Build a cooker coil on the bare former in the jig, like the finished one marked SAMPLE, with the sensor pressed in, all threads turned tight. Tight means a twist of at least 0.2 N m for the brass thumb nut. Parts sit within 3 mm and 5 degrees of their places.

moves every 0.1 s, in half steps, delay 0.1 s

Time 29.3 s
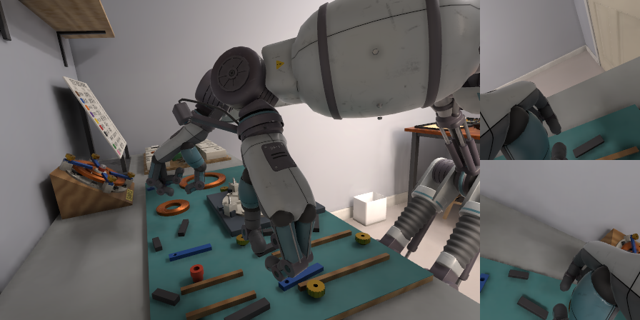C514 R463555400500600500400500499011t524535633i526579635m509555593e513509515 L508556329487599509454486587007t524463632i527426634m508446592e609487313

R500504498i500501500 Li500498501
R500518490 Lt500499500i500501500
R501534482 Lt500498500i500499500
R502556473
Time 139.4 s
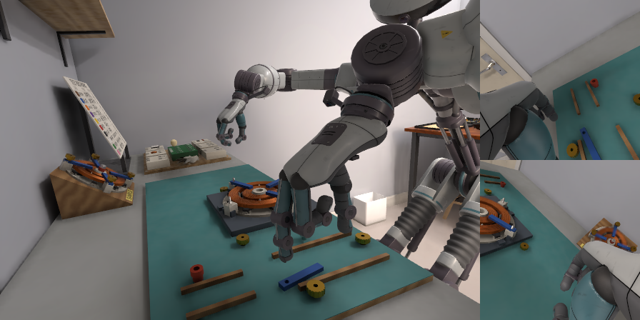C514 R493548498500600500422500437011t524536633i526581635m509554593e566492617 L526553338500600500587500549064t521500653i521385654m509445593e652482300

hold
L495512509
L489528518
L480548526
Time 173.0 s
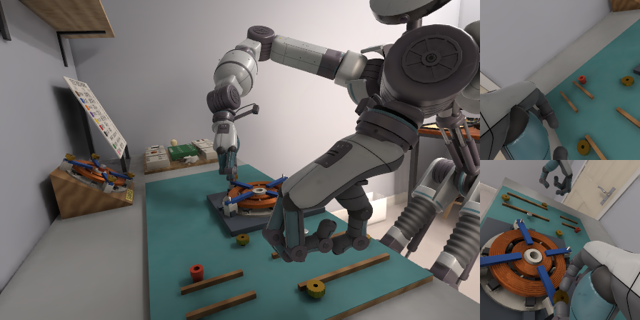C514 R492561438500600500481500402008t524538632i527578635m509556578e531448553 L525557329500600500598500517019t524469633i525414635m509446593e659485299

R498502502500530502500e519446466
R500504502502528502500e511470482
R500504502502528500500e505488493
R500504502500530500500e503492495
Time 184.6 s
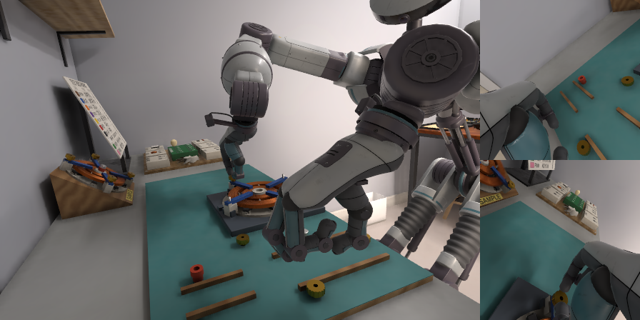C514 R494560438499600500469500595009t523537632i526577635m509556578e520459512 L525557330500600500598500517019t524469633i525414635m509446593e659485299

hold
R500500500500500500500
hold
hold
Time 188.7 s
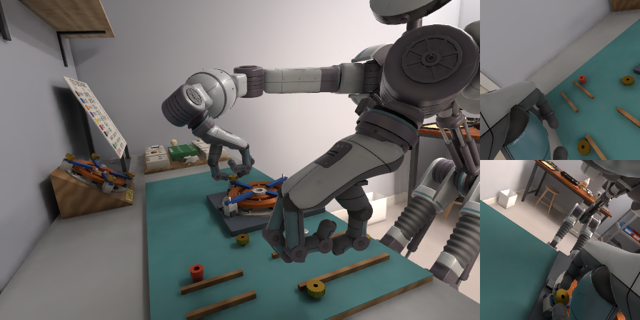C514 R493561437500600498586501551012t525535633i526582635m509554592e513491520 L525557329500600500598500517019t524469633i525414635m509446593e659485299

R505500503504384501500e508436448
R502496502505402503500e512424464
R503500504504428501500e511442482
R500494502502462502500t499500500
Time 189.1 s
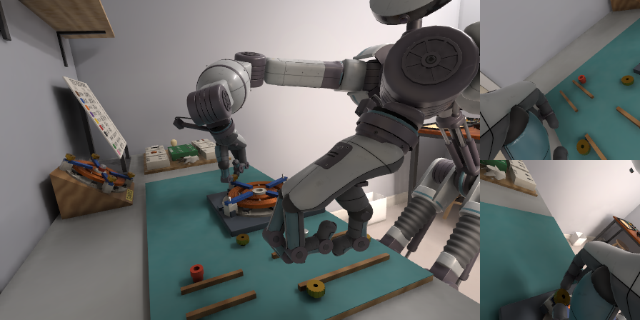C514 R494561437500600499533500594012t525535633i526582635m509554592e515478513 L525557329500600500598500517019t524469633i525414635m509446593e659485299

R500500502502486502500
hold
R498502500
hold
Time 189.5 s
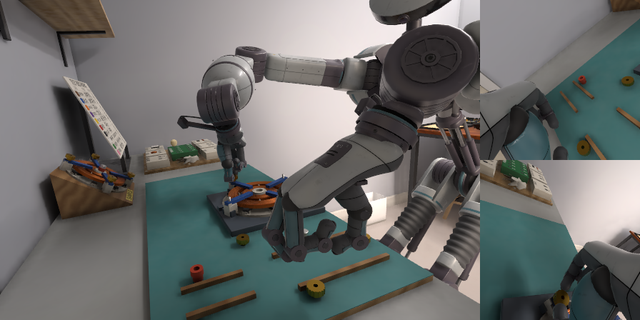C514 R494561438500600500528500596012t524535633i526582635m509554592e515477512 L525557329500600500598500517019t524469633i525414635m509446593e659485299

hold
R502500500500502500500t500503500i500497500
Rt500504500i500495500
R500500500500506500500
R500500500500514500500t500499500i500499500
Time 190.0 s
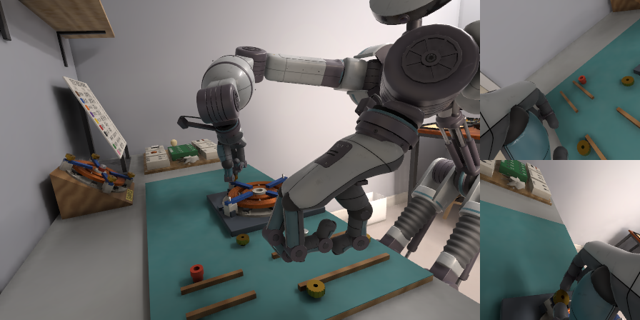C514 R494561437500600500530500596009t524537634i526579636m509554592e515477512 L525557329500600500598500517019t524469633i525414635m509446593e659485299

R500500500500534500500t501502498i501497498m500500499
R500502498500556500500t501506497i501493497m500500496e497518505
R497502496500584500500t502509496i502491496e496518513 Le500498500
R497500496498606500500m500500496e495520531 Le502500500
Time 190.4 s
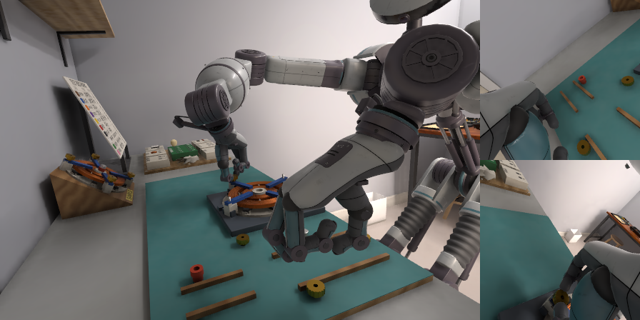C514 R494561437499600501563500577008t524538633i526578635m509554589e515480513 L525557329500600500598500517019t524469633i525414635m509446593e659485299

R496500499498618498500t501509497i501491496m500500496e495522554
R496500499498620498500m500500496e496516572
R494500499498622498500m500500496e500508587
R496500501498622498500m500500496
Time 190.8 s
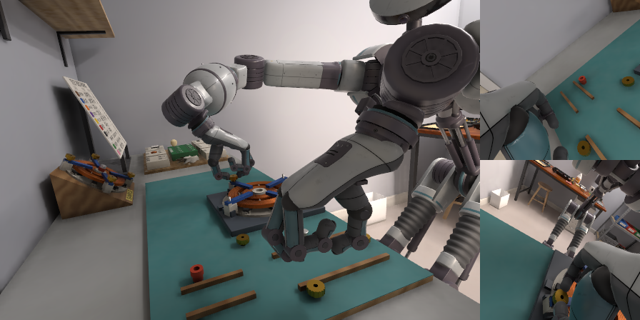C514 R493561437499600501600501503008t524538633i526578635m509554584e515483526 L525557330500600500598500517019t524469633i525414635m509446593e659485299

R496500501498620498500e515494617 Le500498500
R496502503498620500500m500500496
R496500503498618500500e532468616
R496502503496614501500
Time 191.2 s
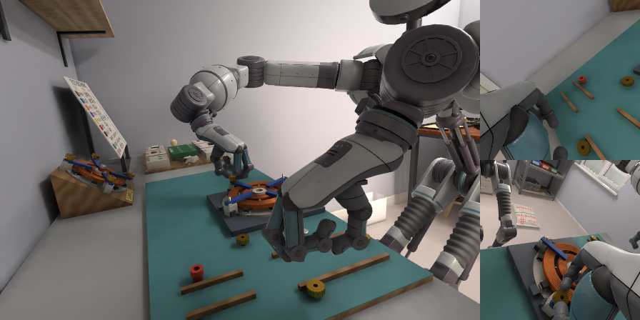C514 R492561437500600503567502426008t524538633i526578635m509555580e519480549 L525557330500600500598500517019t524469633i525414635m509446593e659485299

R498502502496604501500m500501499e538444583
R500502502496592501500
R500502502496580501500e534412523
R500502502496560503500
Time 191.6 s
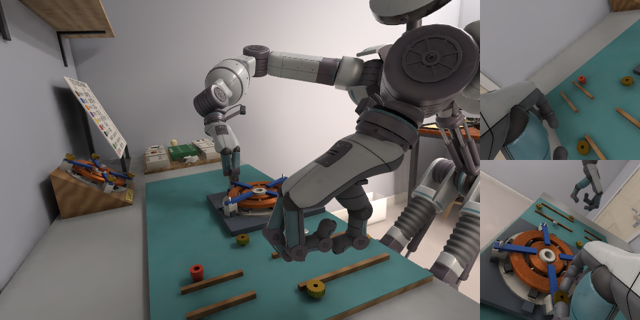C514 R492561437501600501506501400008t524538633i526577635m509555579e526465559 L525557330500600500598500517019t524469633i525414635m509446593e659485299

R500502500498542502500
R502502500498532502500
R500502500500530502500
R500502500500528502500
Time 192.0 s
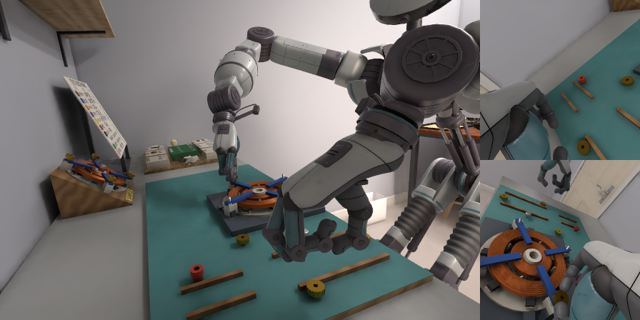C514 R492561438500600500479500402008t523538633i526577635m509555579e530450555 L525557330500600500598500517019t524469633i525414635m509446593e659485299

R500502502500528502500e521434454
R500502502500528502500e515456471
R500502502500528500500e510476484
R500502502500530500500e507486491
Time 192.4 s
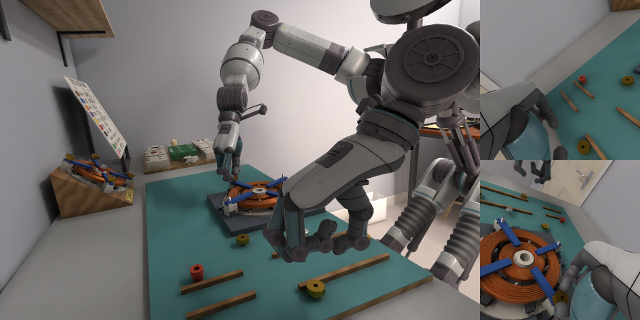C514 R492561438500600500460500409008t523538633i526577635m509555579e534441549 L525557329500600500598500517019t524469633i525414635m509446593e659485299

R502502502502532500500e502498500
R502502500502534502500e492520515
R502502500500534502500e485542531
R500502500500534502500e482554536
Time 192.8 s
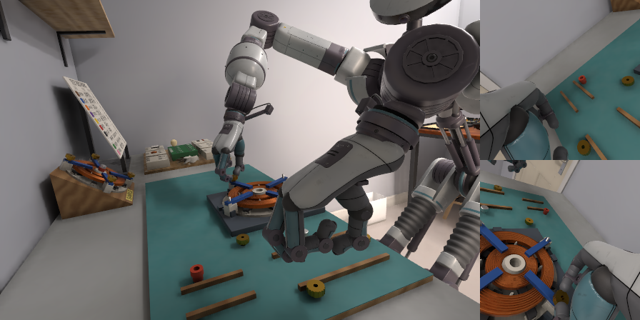C514 R492561438500600500439500421008t523538633i526577635m509555579e533444552 L525557329500600500598500517019t524469633i525414635m509446593e659485299

R500502500500534502500e482554527
R502502500500534502500e483550521
R502502500500548502500e476564514
R502502502500570500500
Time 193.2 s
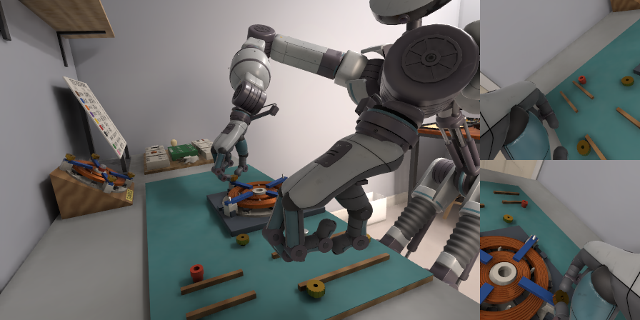C514 R492561438500600500419500441008t523538633i526577635m509555579e529456557 L525557329500600500598500517019t524469633i525414635m509446593e659485299

R502504502500586500500
R504504499502600502500e475498409
R504502499504612501500e476488380
R504502497504618501500e478492370
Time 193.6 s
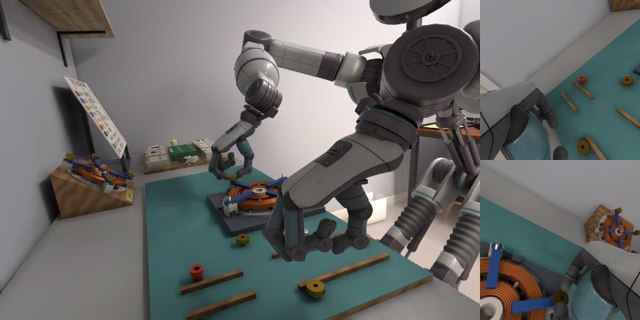C514 R493561438501600498400501507008t524538633i526577635m509555579e524457542 L525557329500600500598500517019t524469633i525414635m509446593e659485299

R504502497504620501500e482502367
R502502498504620499500
R501502496506616499500e487524397
R501502496506596499500e496510415
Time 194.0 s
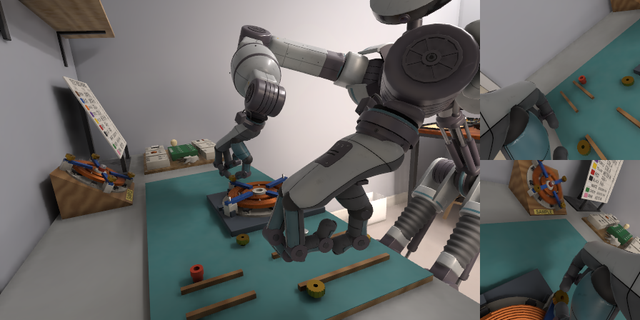C514 R494561438500600498440502580008t523538633i526577635m509555579e520460520 L525557329500600500598500517019t524469633i525414635m509446593e659485299

R501502496504570499500e502500437
R500502498504538499500t503509497
hold
R500502500502502500500
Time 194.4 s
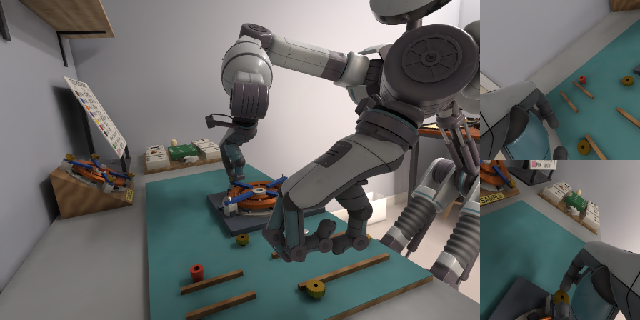C514 R494561438500600500469500595008t524538633i526578635m509555579e520460512 L525557329500600500598500517019t524469633i525414635m509446593e659485299

hold
hold
R498502500500492498500t502506498i501493497
R498502500500482498500t500502499i500498499
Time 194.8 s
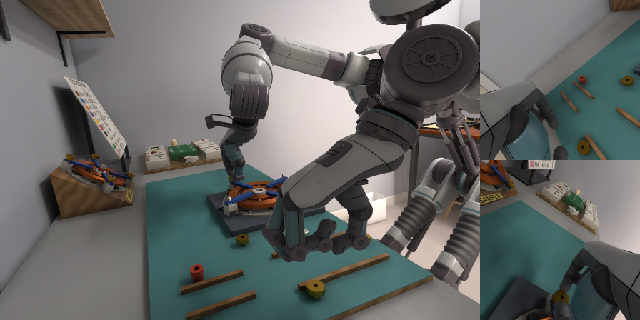C514 R494561438500600500468500595008t524538632i526578635m509555579e520460513 L525557329500600500598500517019t524469633i525414635m509446593e659485299

R498502500500460500500t500499500i500501500
R496502501500438500500e506482534
R496502503500412500500t500499500i500501500
R499500504500392500500t500499500e512474583
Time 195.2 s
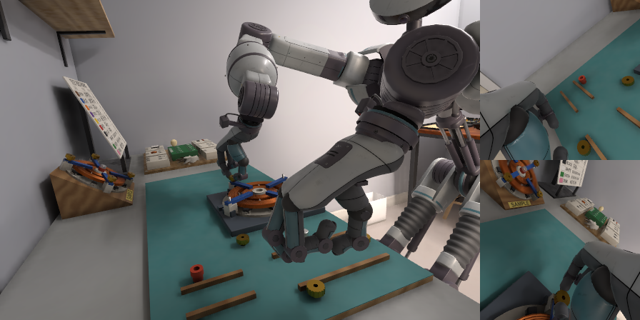C514 R493562438500600500432500573010t525537632i526579635m509555579e521457520 L525557329500600500598500517019t524469633i525414635m509446593e659485299

R499500504498382500500t500498500i500501500
R499500504498380498500t499498500e516494623
R496500503498380498500e520506631
R496498501496382499500e523514628
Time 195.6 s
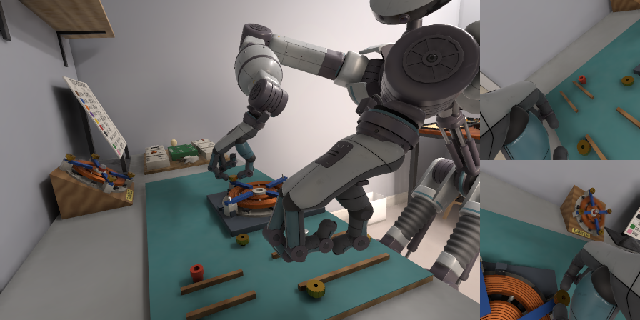C514 R493562438500600502400501497013t524534633i526580635m509555579e524455541 L525557330500600500598500517019t524469633i525414635m509446593e659485299

R498498500496394499500t500501500i500501500m500499503
R498498500494408499500e520516586
R498500498494418499500m500499505e519500554
R498498498496434499500m500500507e518478523
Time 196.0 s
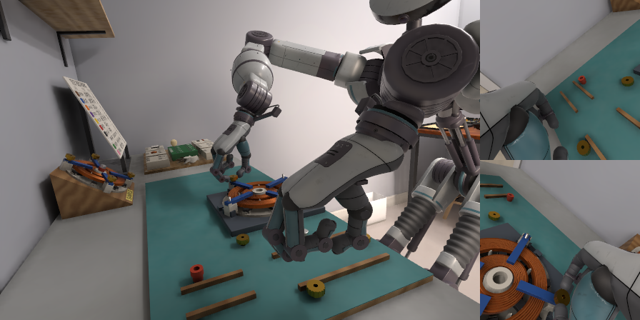C514 R492562438500600501425501434012t524535633i526581635m509554582e529457558 L525557330500600500598500517019t524469633i525414635m509446593e659485299

R498498498498446498500m500500507
R498498498498452498500m500500505
R498498498498454498500m500500504e497526521
R498498498498454498500e488566538
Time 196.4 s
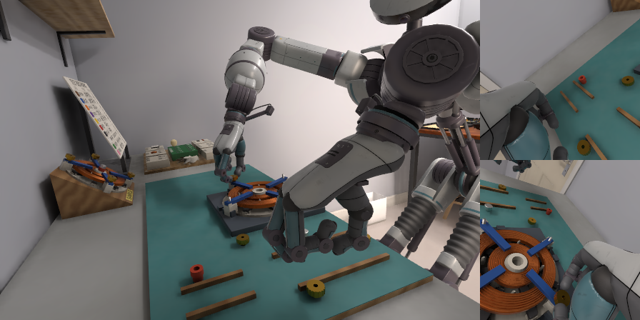C514 R492561438499600501453501412012t524535633i526581635m509554590e530455560 L525557329500600500598500517019t524469633i525414635m509446593e659485299

R498500498498452498500t500500501e481600546
R498500498498450498500e480614538
R498502498498448498500e482610525
R500502498498448498500
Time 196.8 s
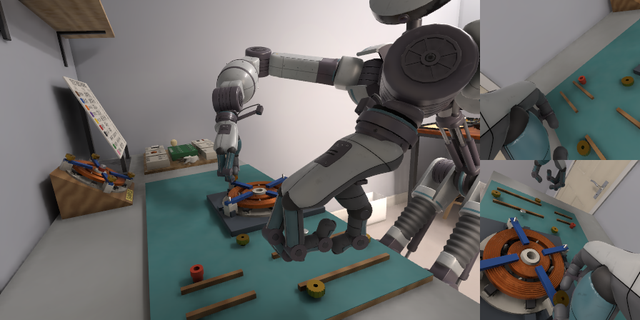C514 R492561437499600501487500401013t524535634i526581635m509554591e526476567 L525557330500600500598500517019t524469633i525414635m509446593e659485299

R500500498500444498500
R502498498500434498500e479554473
R502500498500426498500
R499500496500416498500e471546438
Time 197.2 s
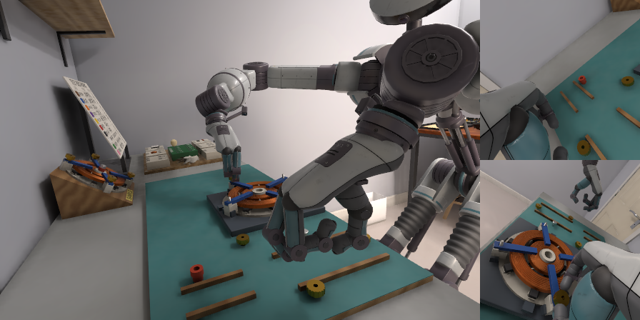C514 R492561437499600500532500405012t524535634i526581635m509554591e523488563 L525557329500600500598500517019t524469633i525414635m509446593e659485299

R501500496502402498500e467536414
R501498496502390498500m500500501
R503500495502384498500e470516381
R503500495502382498500m500500501
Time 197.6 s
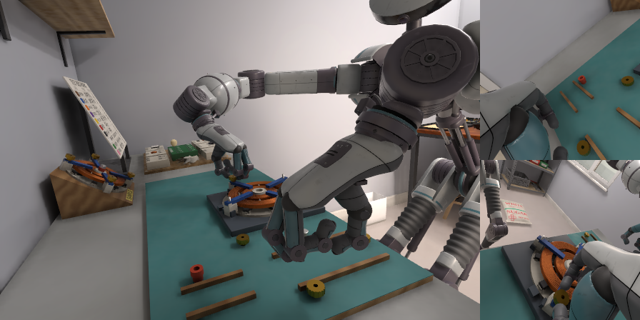C514 R492562437499600499588500453012t524535634i526581635m509554592e516495544 L525557329500600500598500517019t524469633i525414635m509446593e659485299

R506498497504380499500m500500501e484482377
R506502499504380501500e489476384
R504496499504380501500e496474401
R504498501504380501500e498480417
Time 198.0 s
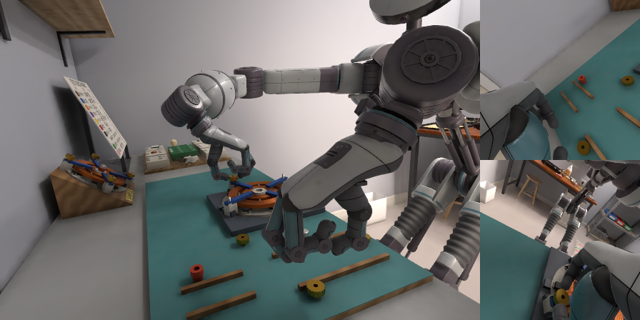C514 R493562437500600498593501536012t524535634i526581635m509554593e513492523 L525557329500600500598500517019t524469633i525414635m509446593e659485299

R502498502504380501500e505450434
R502498502504388501500e508432450
R502496502504408501500e512426465
R503498504502436502500
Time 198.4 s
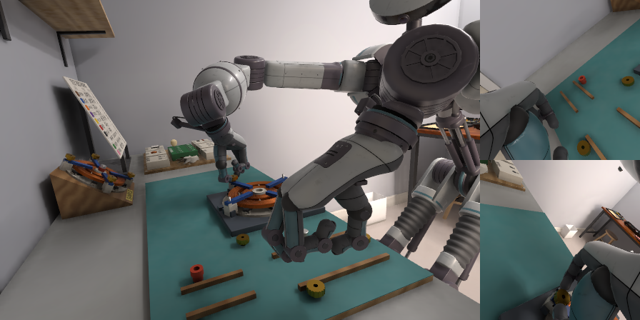C514 R494562437501600499541500591012t524535634i526581635m509554593e515481513 L525557329500600500598500517019t524469633i525414635m509446593e659485299

R501498504502468502500e505474493
hold
R500500500500498502500
hold
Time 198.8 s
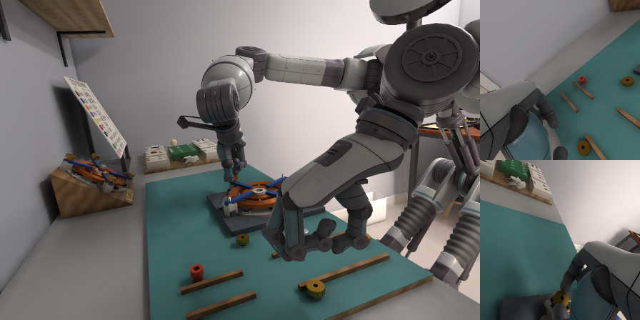C514 R494561438500600500528500596012t524535634i526581635m509554593e515477513 L525557330500600500598500517019t524469633i525414635m509446593e659485299

hold
Ri500498500
R500500500500502500500i500495500
R500500500500508500500
R500500498500514500500i500499500
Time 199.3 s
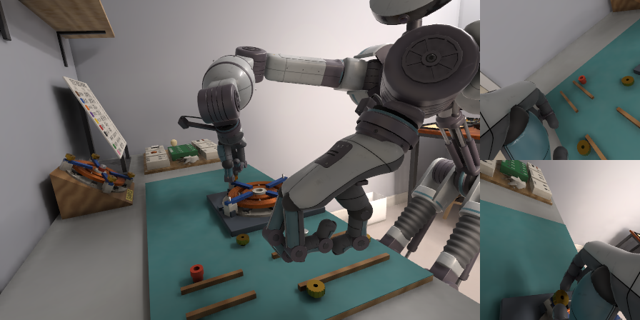C514 R494561438500600500529500596011t524535634i526579635m509554593e515478513 L525557329500600500598500517019t524469633i525414635m509446593e659485299

R500502498500534500500t501505498i501496498m500500499
R499502496500556500500t501511496i502491496m500500496e496518501
R497502496500586500500t501514494i502488494e496518511 Le500500500
R495500497500608500500m500500496e495520529
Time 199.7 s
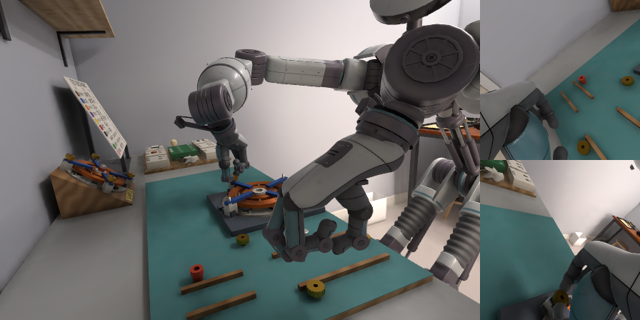C514 R494561437499600500556500583008t524538632i527578635m509554590e515480513 L525556329500600500598500517019t524469633i525414635m509446593e659484299

R496502499500618498500t501512496i502486494m500500496e494522552
R496502499498620498500i502487494m500500496e498514575
R496502499498622498500t502512496m500500496e501510591
R496502501498622498500m500500496e506506607
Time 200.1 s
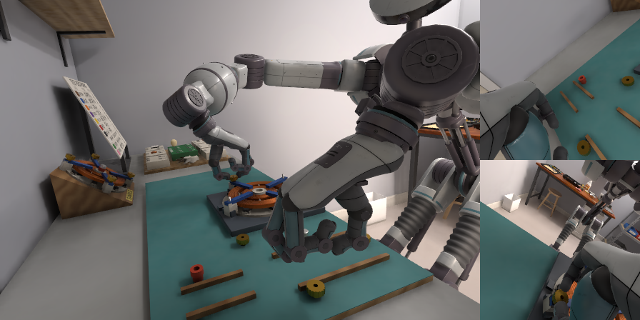C514 R493561437499600501599501512007t524538633i526578635m509554585e515483527 L525557329500600500598500517019t524469633i525414635m509446593e659485299

R496502501498622498500e515498615
R496502501498620498500m500500496e524486622
R498504502496616501500e532472616
R498504502496612501500
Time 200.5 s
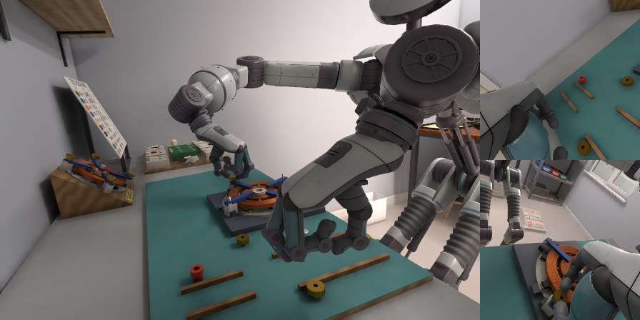C514 R492561437500600502573501432007t524538633i526577635m509554581e519479549 L525557330500600500598500517019t524469633i525414635m509446593e659486299

R498504502496602501500m500501498e535448577
R500504502496590501500
R500504502498580500500e534410521
R500504502498564500500
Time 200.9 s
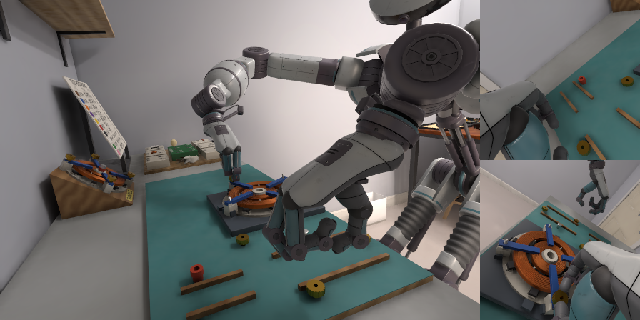C514 R492561437500600501512501401008t524538633i526577635m509555578e526465559 L525556330500600500598500517019t524469633i525414635m509446593e659485299

R502504500498544502500e523420480
R502504500498532502500e521426470
R502504500498528500500
R500504502500530500500
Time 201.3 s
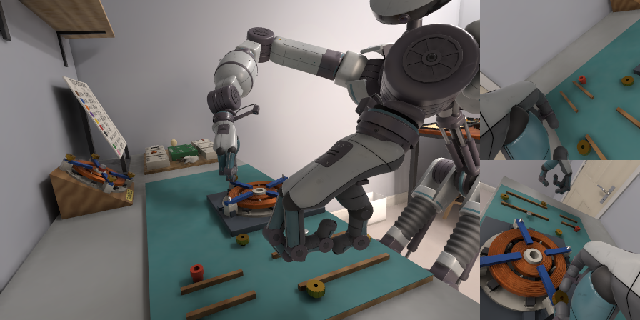C514 R492561437500600500480500402008t523538633i526577635m509555578e531449554 L525557330500600500598500517019t524469633i525414635m509446593e659485299

R500504502502530502500e519436456
R500504502502528502500e512464476
R500504502500528502500e507484491
R500504502500532502500e505490493
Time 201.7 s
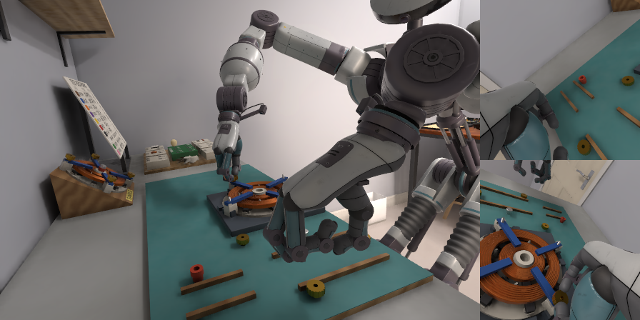C514 R492561438501600500460500408008t523538633i526577635m509555578e534441549 L525557329500600500598500517019t524469633i525414635m509446593e659485299

R502504502500534502500e497508507
R502504500500536500500e488534526
R502504500500536500500e482554536
R502504502500536502500e481558534
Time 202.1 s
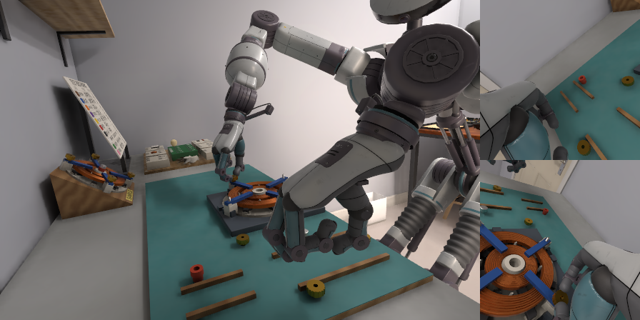C514 R492561438501600500438500422008t523538633i526577635m509555578e532446553 L525557329500600500598500517019t524469633i525414635m509446593e659485299

R502504500502536502500e480558526
R502504500502540502500e477564518
R502504502500558502500
R502504502500578502500
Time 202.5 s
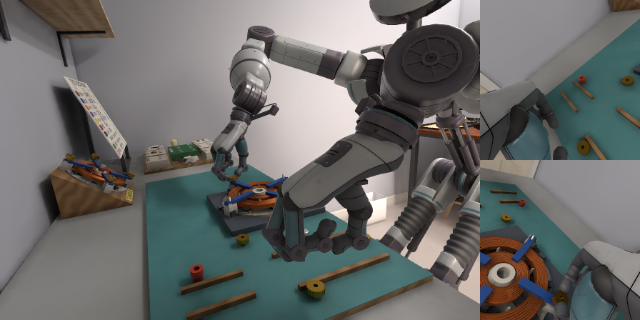C514 R492561438500600500418500443008t523538633i526577635m509555578e528457556 L525557329500600500598500517019t524469633i525414635m509446593e659485299

R502504502502594502500e478494418
R504504499502608500500
R504504499504616501500e479488372
R504504499504620501500
